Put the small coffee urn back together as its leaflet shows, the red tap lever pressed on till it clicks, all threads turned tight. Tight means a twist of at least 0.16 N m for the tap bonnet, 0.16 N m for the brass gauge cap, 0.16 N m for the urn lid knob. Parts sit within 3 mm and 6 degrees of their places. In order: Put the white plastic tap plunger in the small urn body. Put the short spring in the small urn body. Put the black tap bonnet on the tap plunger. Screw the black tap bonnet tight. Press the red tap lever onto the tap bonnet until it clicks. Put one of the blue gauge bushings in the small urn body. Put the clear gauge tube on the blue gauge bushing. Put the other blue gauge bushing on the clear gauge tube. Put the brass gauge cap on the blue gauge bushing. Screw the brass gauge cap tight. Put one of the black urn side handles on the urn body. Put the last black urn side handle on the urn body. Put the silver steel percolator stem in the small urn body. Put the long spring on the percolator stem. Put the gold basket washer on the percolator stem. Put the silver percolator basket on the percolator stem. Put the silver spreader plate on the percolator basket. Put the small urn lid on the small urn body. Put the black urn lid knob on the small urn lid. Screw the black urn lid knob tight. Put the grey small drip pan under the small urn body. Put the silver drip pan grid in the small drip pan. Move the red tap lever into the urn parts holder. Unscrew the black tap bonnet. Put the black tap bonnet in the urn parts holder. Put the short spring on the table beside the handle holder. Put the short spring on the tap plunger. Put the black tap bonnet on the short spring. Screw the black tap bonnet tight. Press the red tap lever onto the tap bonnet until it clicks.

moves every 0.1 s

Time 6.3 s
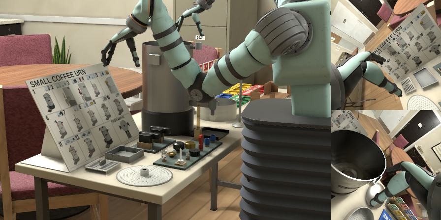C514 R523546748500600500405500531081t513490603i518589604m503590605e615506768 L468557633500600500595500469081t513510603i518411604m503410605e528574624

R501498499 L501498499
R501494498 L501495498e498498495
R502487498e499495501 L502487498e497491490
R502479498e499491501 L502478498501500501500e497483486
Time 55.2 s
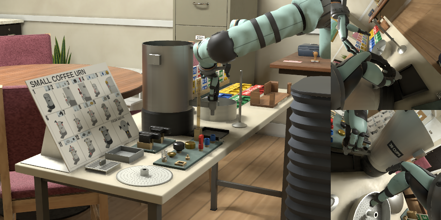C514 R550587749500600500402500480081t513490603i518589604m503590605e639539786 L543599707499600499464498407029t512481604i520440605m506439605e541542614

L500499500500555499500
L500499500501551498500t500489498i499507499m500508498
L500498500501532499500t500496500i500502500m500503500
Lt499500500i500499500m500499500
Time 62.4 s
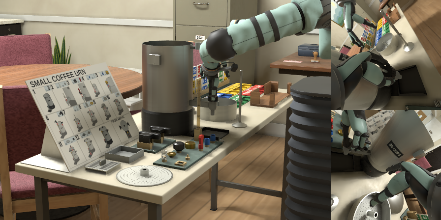C514 R550587749500600500402500480081t513490603i518589604m503590605e639539786 L543600707499600499487499401029t513481604i521440605m505439605e541541613

L500499499500553499500
L501499499501554499500
L501498499501554499500t500488497i498508498m500509497
L501498500500536499500t500495499i499503499m500504499
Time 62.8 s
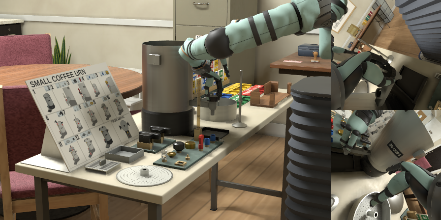C514 R550587749500600500402500480081t513490603i518589604m503590605e639539786 L543599707500600500421500439030t513482604i521440605m505440605e541541625

Lt501500500i500499500m500499500
L501497499t500501500
L501497498500497500500t500501500i500498500m500498500
L501498499500480500500t500501500i500498500m500497500
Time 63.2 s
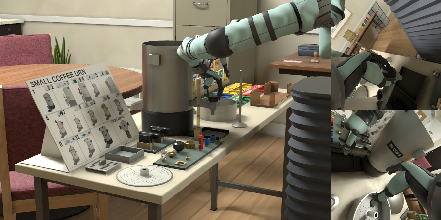C514 R550587749500600500402500480081t513490603i518589604m503590605e639539786 L543599707500600500421500438034t513484604i521438605m505438605e541541627

L501499499500459501500t500503500i500496500m500496500
L500499499500450501500m500497500
L501498498500448500500
L503498499501449500500e502503482
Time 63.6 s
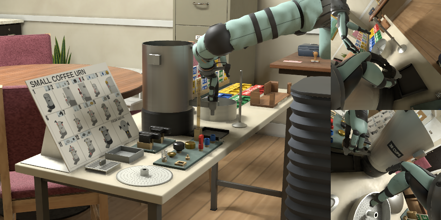C514 R550587749500600500402500480081t513490603i518589604m503590605e639539786 L543599707500600498484498401040t513487604i521435605m505434605e539537615

L503498500501449500500e509523488
L501498501501448500500i499500500
L500498501502446501500
L500497501501445502500
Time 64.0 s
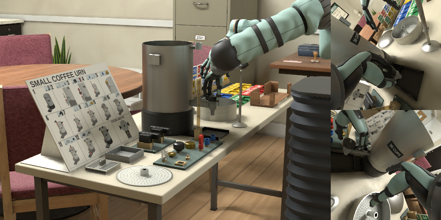C514 R550587749500600500402500480081t513490603i518589604m503590605e638539786 L543599707502600499560498420040t513487604i520434605m505434605e544548614

L501497501500445502500
L502498500500446502500
L501498500500446502500m500501500
L501498500500446502500t500495500i500505500m500505500
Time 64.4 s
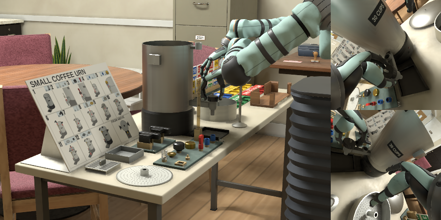C514 R550587749500600500402500480081t513490603i518589604m503590605e638539786 L543599707502600501600499490040t513487604i520435605m505435605e553562628

L501497501500446502500e560542551
L502499500499459502500i500505500m500505500
L503502499498481501500t500501500i500505500m500505500e536516523
L501500499499509501500t500501500i500499500m500501500e492497493
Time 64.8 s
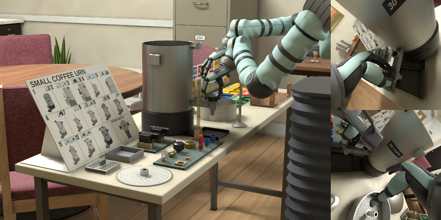C514 R550587749500600500402500480081t513490603i518589604m503590605e638539786 L543599708501600500594499534033t513484604i520439606m505438606e575575644

L501500499500536501500t500494499i500503499m500504498
L501500498501550501500t501487498i499506499m500507498
L501499497500554499500t501483496i499509498m500509497
L501498499500555499500t501485497
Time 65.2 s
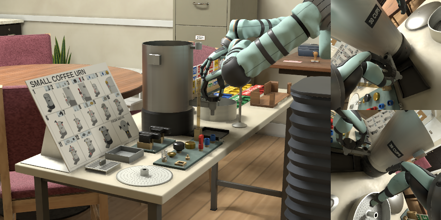C514 R549587749500600500402500480081t513490603i518589604m503590605e638539786 L543600707500600499592500462030t514482604i520439605m505440605e553562627

L501498499500555499500t500485496i499509498
L501498499500555499500m500508498
L502499499500556498500t499485497
L502499498501555498500
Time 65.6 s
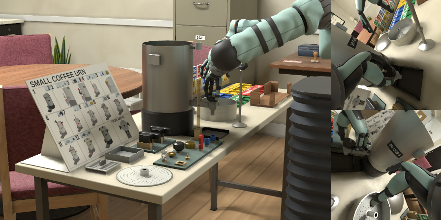C514 R550587749500600500402500480081t513490603i518589604m503590605e639539786 L543600707500600498532498405029t512481604i520439605m505439605e544548613

L501499498501553498500
L500499498500552499500
L500499499500553500500
L500498500501554499500
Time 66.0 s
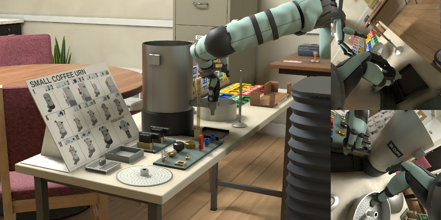C514 R550587749500600500402500480081t513490603i518589604m503590605e639539786 L543600707499600499454498411029t512481604i520439605m505439605e540539616

L500498499501555498500
L501498500501543499500t501493499i499505500m500505499
L501498500500520499500t500500499i500501500m500501500
L501497499499504500500t500501500i500499500m500499500
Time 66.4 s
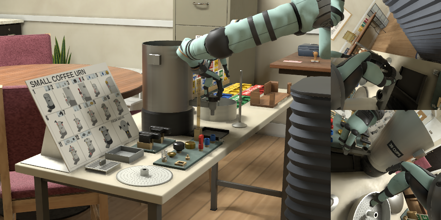C514 R550587749500600500402500480081t513490603i518589604m503590605e638539786 L543600707500600500418500443032t513483604i520439606m505439606e541541628

Lt499501500i500498500m500498500
L501498499500487500500t499501500i500498500m500497500
L501498499500465500500t499502500i500497500m500497500
L501499499500451501500t500503500m500497500
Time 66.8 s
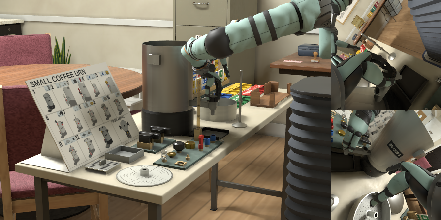C514 R550587749500600500402500480081t513490603i518589604m503590605e639539786 L543599707499600499442498418037t512485604i520436605m505436606e541540622

L501499498500448501500
L502498499501449500500e499495480
L503498500502450500500e507516486
L503499501501450500500
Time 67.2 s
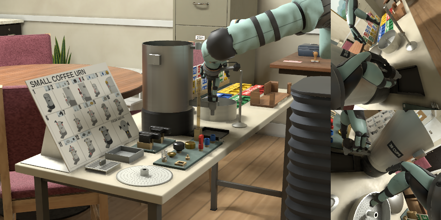C514 R550587749500600500402500480081t513490603i518589604m503590605e639539786 L543600707501600498516498401040t512487604i520435605m505434606e541540612

L501498501501448501500
L500498500501446501500
L500498500501445501500
L501498501500446502500
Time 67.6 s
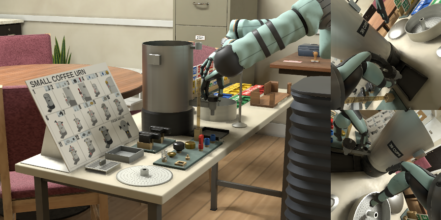C514 R550587749500600500402500480081t513490603i518589604m503590605e638539786 L543600707502600500583499444040t512487604i520435605m505434606e547553618

L501498501500446502500
L501498500499445502500t500495500i500504500m500505500
L501497500499445501500t500494500i500505500m500506500
L502498501499453501500i500506500m500506500e562538548
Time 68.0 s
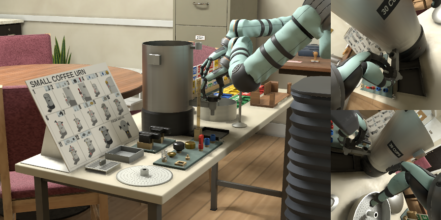C514 R550587749500600500402500480081t513490603i518589604m503590605e638539786 L543599707502600501597498522033t511485605i520438605m505439606e562568636

L502500499499473502500t501500500i500506500m500506500
L502502498499490502500i500503500m500501499
Lt502495499i499503499m500504498
Lt501487498i499505499m500506498
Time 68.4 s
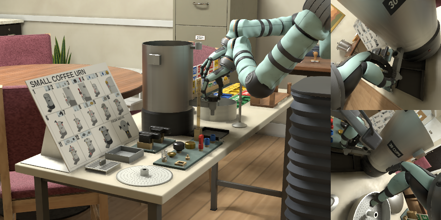C514 R550587749500600500402500480081t513490603i518589604m503590605e638539786 L543600707500600500593500538031t512484604i521440605m505440605e574575644

Lt501482496i498508498m500509497
hold
L501498499500507500500t502478494i498510497m499511496e494499495
L501498499500527500500t503472491i498514496m499514495e467487474
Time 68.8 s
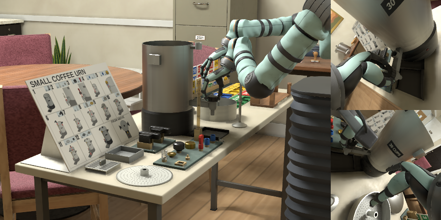C514 R550587749500600500402500480081t513490603i518589604m503590605e638539786 L543600708500600500596500528029t512482604i520440605m505440605e573575643

L501499499500546500500i499515496m499515495
L501499498500554499500t503472490i499516495m500516494
L501499498500555498500
L501499499500555499500
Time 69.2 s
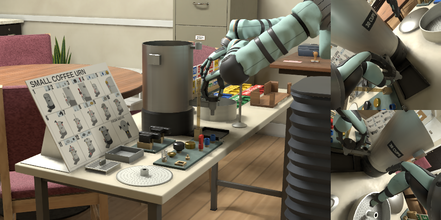C514 R550587749500600500402500480081t513490603i518589604m503590605e638539786 L543600707500600499587500450028t512481604i521441605m505441605e552560624

L501499499500555499500
L501499499500555499500
L502499499500555499500
L502499498500554498500
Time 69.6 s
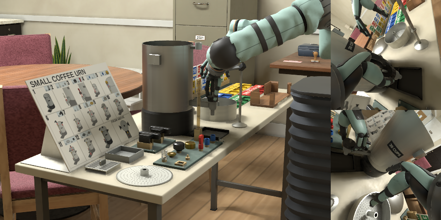C514 R549587749500600500402500480081t513490603i518589604m503590605e639539786 L543600707499600498520499402028t511481604i521440605m505440605e543546612

L501499498500552498500
L500499498500552499500
L500498499501548499500t502480495i498511498m500511497
L501498499501529499500t500494499i499503499m500503499
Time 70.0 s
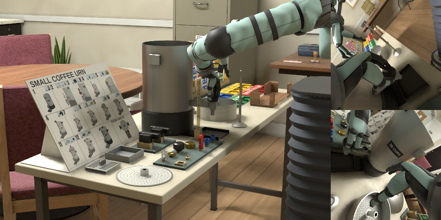C514 R550587749500600500402500480081t513490603i518589604m503590605e639539786 L543600707500600500451500413029t511482604i521440605m505440605e540540617

L501498499t499500500i500499500m500499500
L501498499t500501500m500498500
L501497499500494500500t500501500i500498500m500498500
L501498499499474500500t500502500i500498500m500498500
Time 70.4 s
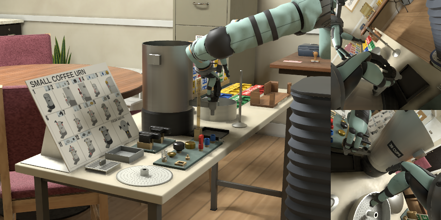C514 R550587749500600500402500480081t513490603i518589604m503590605e639539786 L543600707500600499456499410034t511484604i521438605m505437605e540540618

L501499499499456500500t500505500i500495500m500496500e498493484
L502499499501450500500t501504500m500496500
L502498499501449500500t502496500i499503500m501503500
L501498500501448501500m501505500
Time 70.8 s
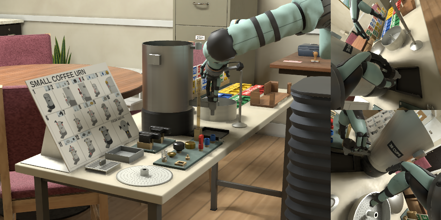C514 R550587749500600500402500480081t513490603i518589604m503590605e639539786 L543600707501600499530498405037t512485604i520436605m505435606e541541612

L500497501501450502500
L500498501501468501500t501495500i500499500m500499499
L500499500i500502500m499503499
L500500499500508501500t502484496i499507498m499509497
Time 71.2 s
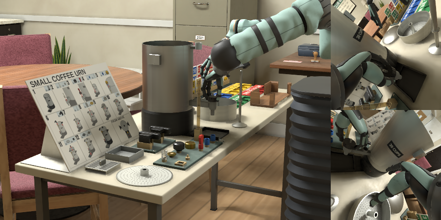C514 R550587749500600500402500480081t513490603i518589604m503590605e638539786 L543600707501600500562500421032t512482605i520438605m505437605e544548615

L501500499500522501500t503474491i499513497m499514496
L500499499500527501500t503471490i499514497m500514496
L500499499500527500500t501472490m500515495
L500499500500527500500i498514497
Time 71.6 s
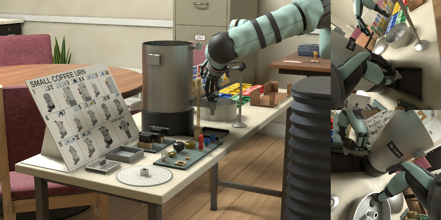C514 R550587749500600500402500480081t513490603i518589604m503590605e638539786 L543600707500600500527500404028t515480604i521439605m505439605e542543612

L501499500500526500500
L501499499500525499500
L501499499500523499500
L501499500500515500500t497472489
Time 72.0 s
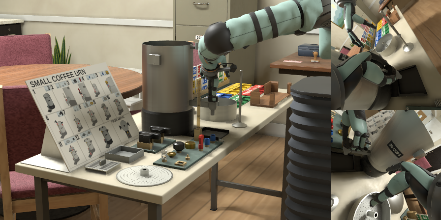C514 R549587749500600500402500480081t513490603i518589604m503590605e638539786 L543600707500600500492500400028t518480604i519439605m504440605e539536613

hold
Lt494472489m501512495
hold
Lt495479493i500511497m500509497
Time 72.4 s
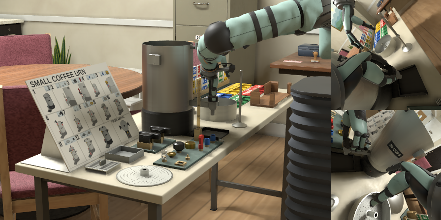C514 R550587749500600500402500480081t513490603i518589604m503590605e639539786 L543600707500600500490500400028t518480604i520439605m504440605e539536614

Lt498493498i500504499m500504499
Lt500501500i500499500m499500500
Lt500501500i500498500m500499500
Lt500501500i500498500m500498500
Lt500501500i500498500m500497500
Lt499506500i500495500m500494500
Lt497508500i500495500m501492500
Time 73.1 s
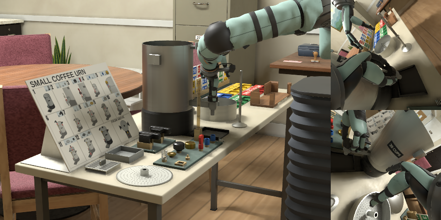C514 R550587749500600500402500480081t513490603i518589604m503590605e639539786 L543600707500600500490500401036t518484604i520435605m504436605e539536614

Lt496506500m501495500
Lt496503500m501498500
hold
L501498499t498500500
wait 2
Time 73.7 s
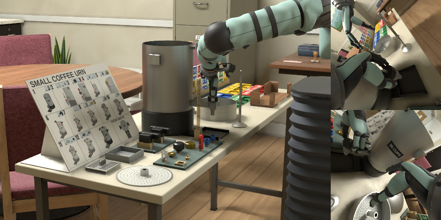C514 R550587749500600500402500480081t513490603i518589604m503590605e638539786 L543600707500600500490500401046t513490604i520432605m505431605e539536614

Lt499497500i500503500m500502500
Lt500495500i500505500m500505500
Lt500495500
Lt500495500i500505500m500505500
Lt500496500i500504500m500504500
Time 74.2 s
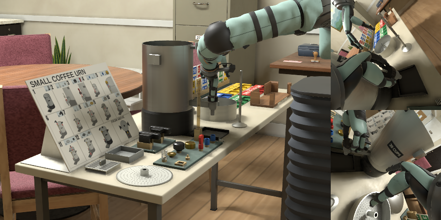C514 R550587749500600500402500480081t513490603i518589604m503590605e638539786 L543600707500600500490500401036t513485604i520437605m505436605e539536614

Lt500496500i500504500m500504500
Lt500496500i500499500m500504500
Li500502500m500502500
Lt501484497i499508499m500507498
Lt502475492i499514497m500511496
L501499499500501500500t502481495i499510498m500509497
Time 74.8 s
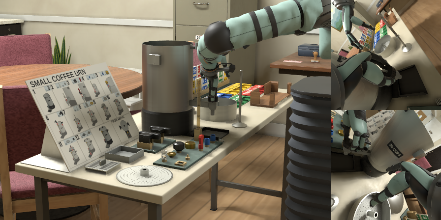C514 R550587749500600500402500480081t513490603i518589604m503590605e638539786 L543600707500600500490500401029t513481604i520439605m505439605e539536614

L501498500500509500500t502479494i499513497m500511497
L502498500500517500500
L502499499500520500500t501478494
L502498499500519500500t500475492i499514497m500512496
